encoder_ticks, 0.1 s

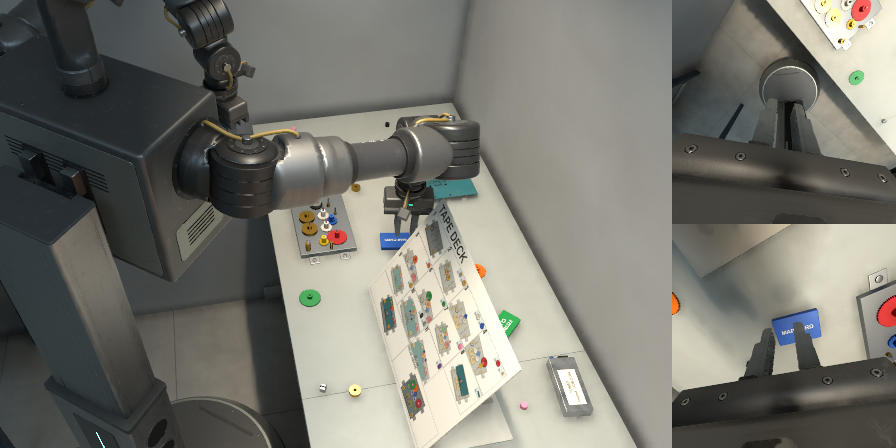R joints 77 40 -112 80 -59 -5 -76, 527 -362 76, -1 0 -100, -45 89 0, 24. L joints 110 -2 -105 119 -67 10 10, 371 5 315, 0 0 -100, -34 -94 0, 19. Torso joints 929. Base. Camera -530 -716 1231, 62 32 -72, 46 -89 1
2924,2501,776,2958,1377,1996,1182,24,3295,2029,853,3404,1285,2161,2167,19,929,0,0,2048

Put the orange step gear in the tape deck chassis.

2919,2520,779,2844,1387,2050,1151,24,3295,2029,853,3404,1285,2161,2166,19,929,0,0,2048
